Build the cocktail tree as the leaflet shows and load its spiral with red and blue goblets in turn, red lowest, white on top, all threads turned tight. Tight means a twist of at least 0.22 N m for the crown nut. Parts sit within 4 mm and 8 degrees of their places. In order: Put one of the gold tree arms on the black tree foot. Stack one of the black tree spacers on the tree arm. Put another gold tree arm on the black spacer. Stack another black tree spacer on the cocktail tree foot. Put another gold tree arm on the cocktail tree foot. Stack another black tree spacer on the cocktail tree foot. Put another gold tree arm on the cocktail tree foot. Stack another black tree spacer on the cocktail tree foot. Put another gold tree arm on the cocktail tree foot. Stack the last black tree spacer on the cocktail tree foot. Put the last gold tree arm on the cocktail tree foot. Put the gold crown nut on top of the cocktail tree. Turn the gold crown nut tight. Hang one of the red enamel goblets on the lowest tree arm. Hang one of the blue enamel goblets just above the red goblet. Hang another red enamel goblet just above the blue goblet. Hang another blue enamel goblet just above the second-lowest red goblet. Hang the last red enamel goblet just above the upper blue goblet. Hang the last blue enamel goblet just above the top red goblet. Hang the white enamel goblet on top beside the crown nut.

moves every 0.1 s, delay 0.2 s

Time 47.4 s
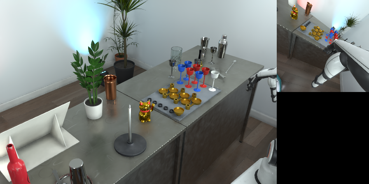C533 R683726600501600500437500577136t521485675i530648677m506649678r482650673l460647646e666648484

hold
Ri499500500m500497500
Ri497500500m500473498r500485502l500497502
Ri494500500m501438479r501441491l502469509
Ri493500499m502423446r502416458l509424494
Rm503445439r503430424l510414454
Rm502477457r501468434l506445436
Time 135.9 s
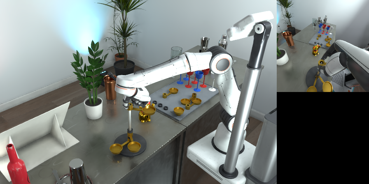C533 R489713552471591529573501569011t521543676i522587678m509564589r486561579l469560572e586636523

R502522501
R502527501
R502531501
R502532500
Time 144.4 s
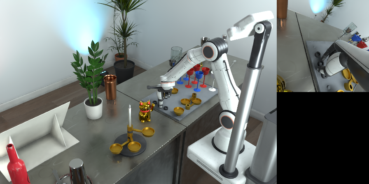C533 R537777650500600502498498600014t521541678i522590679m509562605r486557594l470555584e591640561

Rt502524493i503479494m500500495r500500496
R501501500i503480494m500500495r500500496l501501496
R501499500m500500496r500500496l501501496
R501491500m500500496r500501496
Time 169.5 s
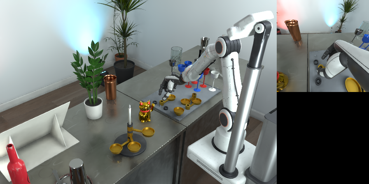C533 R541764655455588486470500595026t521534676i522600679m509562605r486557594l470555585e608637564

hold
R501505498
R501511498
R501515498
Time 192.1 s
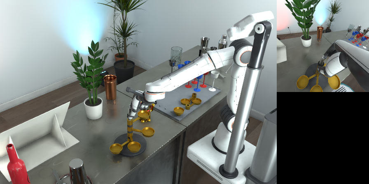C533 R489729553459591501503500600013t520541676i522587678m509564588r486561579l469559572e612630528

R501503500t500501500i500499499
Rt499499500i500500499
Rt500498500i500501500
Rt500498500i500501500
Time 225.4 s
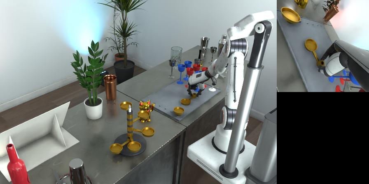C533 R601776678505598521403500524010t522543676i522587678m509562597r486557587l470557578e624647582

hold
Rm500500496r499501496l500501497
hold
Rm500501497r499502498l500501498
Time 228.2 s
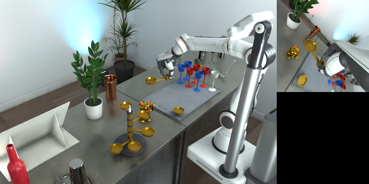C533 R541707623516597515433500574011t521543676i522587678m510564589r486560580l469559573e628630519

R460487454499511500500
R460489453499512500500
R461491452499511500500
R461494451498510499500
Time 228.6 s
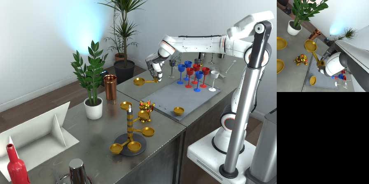C533 R522700601518598513450498586011t521543676i522587678m510564589r486560580l469559573e626629526

R462496451498510499500
R463499451498510499500
R464502450498509499500
R465505451498508499500
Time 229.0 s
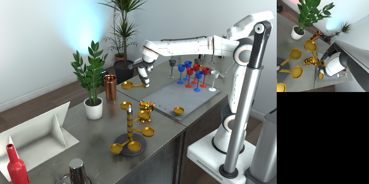C533 R507698582519598510462498593011t521543676i522587678m510564589r486560580l469559573e615629530

R470507456498507500500
R476509462498505500500
R482510470498504500500
R487510478
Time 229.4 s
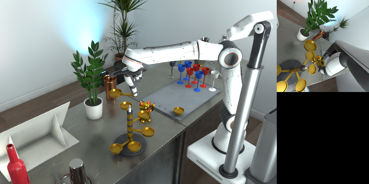C533 R491700559520598507474498597011t521543676i522587678m510564589r486560580l469559573e595633528

R493507487499501500500
R498503495499501500500
hold
hold
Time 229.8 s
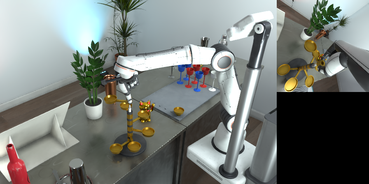C533 R487703552521598506477499597011t521543676i522587678m510564589r486560580l469559573e589635526

hold
hold
R502499500
R503499501
Rt504528491r499501499
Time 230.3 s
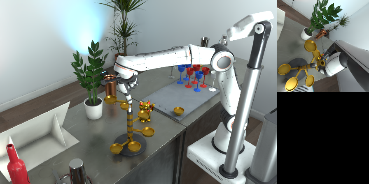C533 R487703552521598505477500597011t521543676i522587678m510564589r486560580l469559573e589635526

hold
hold
R502500501500500503500
R503501501500500505500
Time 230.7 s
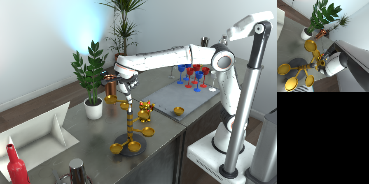C533 R487703552521598505477500597011t522543676i522587678m510564589r485561580l469559572e589635526

R504504502500500506500
R503508501501501505500
R503511500
R502511500500500501500
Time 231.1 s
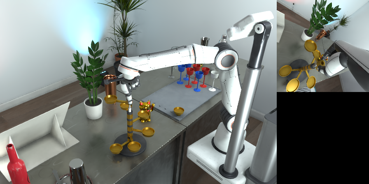C533 R487705553514599505477498597011t522543676i522587678m510564589r485561580l469559572e593633527

R501510501
R502507501
R502503500
hold
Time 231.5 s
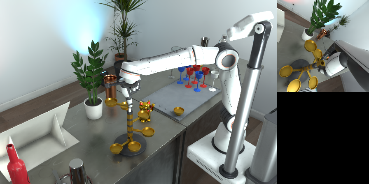C533 R487710553513599505478498597011t522543676i522587678m510564589r485561580l469559572e593633527

R501499500
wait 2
R501499500
R501500500500499501500
R501502500
R502503500
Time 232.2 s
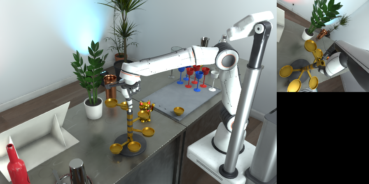C533 R487711553513599505477498597011t522543676i522587678m510564589r485561580l469559572e594633527

R502504500
R501504500
hold
hold
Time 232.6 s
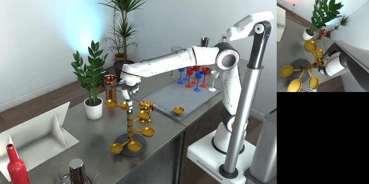C533 R487713553513599506477498597011t522543676i522587678m510564589r485561580l469559572e594633527

hold
R502503501500500502500
R503507501499500504500
R503508501499500504500
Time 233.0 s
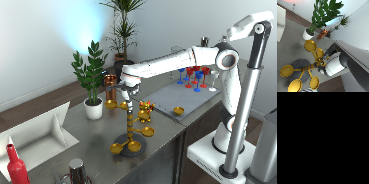C533 R487714553512599506477497597011t522543676i522587678m510564589r485561580l469559572e594633527

R502506500t503521494i504479493
R501503500500500501500t501507498i501493498
Rt500499500i500501500l500500501
Rt500499500i499501500l500500501
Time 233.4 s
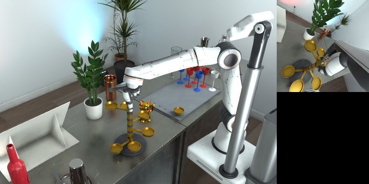C533 R488717553509600505477498597011t522543677i522587679m510564589r485561580l469559572e596633527

Rt500498500i500501500l501500500
Rt500498500i500502500l501500500
Rt500495500i499507499m500499502r500499502l501499501
Rt500491500i499511499m500500503r500500505l500499502
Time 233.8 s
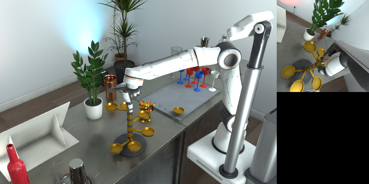C533 R487717553508600505477497597015t521540677i522590679m510564589r485561580l469560573e596632527

Rt500494500i500508500m499498510r500498505l501498504
Rt500498500i500504500m499499506r500498509l501497508
Rm499498511r500498508
Ri500499500m500500508r500499507l500500504
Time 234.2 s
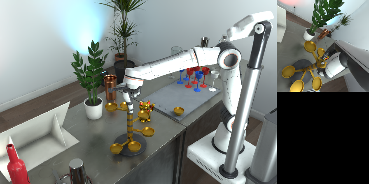C533 R487717553508600505477497597027t521533677i521600678m509562597r485559586l469557578e596632527

Rm500500507l501500502
Rl501500502
Rr500500501
R503498501l501500502
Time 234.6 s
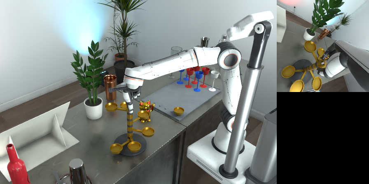C533 R487717553508600505477497597025t521534677i522600678m509561604r485558593l469556583e596632527

R510492502
R518484504500499501500
R528480510499498502500
R536481517499497503500
R543484526499496504500
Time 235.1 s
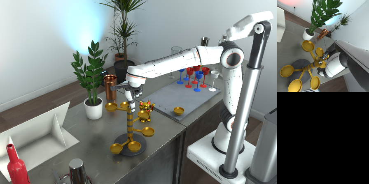C533 R491714554507600505476497597025t521534677i522600678m509561605r485558594l470556584e601631527

R547487533498495504500
R549490538498494505500
R549493540498494506500
R546496539498495506500
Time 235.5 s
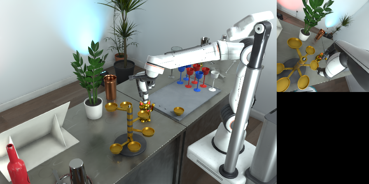C533 R508707564502600502470498595025t521534677i522600678m509561605r485558594l470556585e624629529

R542498538498495505500
R538500536499495505500
R534502534499495505500
R531504532499495504500
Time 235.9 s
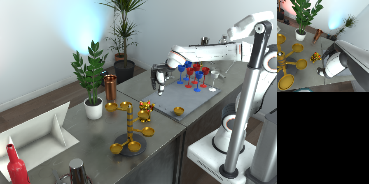C533 R528706581493600498461499592025t521534677i522600678m509561605r485558594l470556585e646634519

R529506531499495504500
R527507529499496504500
R525507527499497504500
R524510526499497504500t500496500i500504500
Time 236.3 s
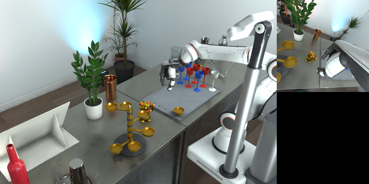C533 R541708594486599493453499588025t521534677i522600678m509561605r485558594l470556585e647637505

R522512525499497503500t500490500i500509500
R522514526498496503500t500485500i500514500
R521517526498496504500t500484500i500515500m500500501
R521522526498496504500
